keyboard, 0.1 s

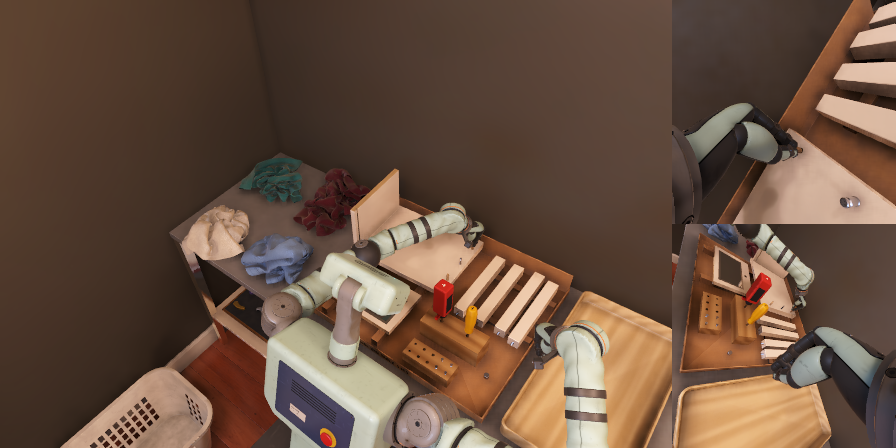R 364 1073 660, 0 100 0, -8 0 100, 0, tips 10 35 104, 17 41 105, 4 42 105. L 330 1273 1198, 0 100 7, -83 4 -55, 0, tips 11 -32 105, 17 -38 104, 3 -45 106. Base. Camera 1373, -6 69 72, 100 9 0

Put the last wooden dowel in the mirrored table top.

-
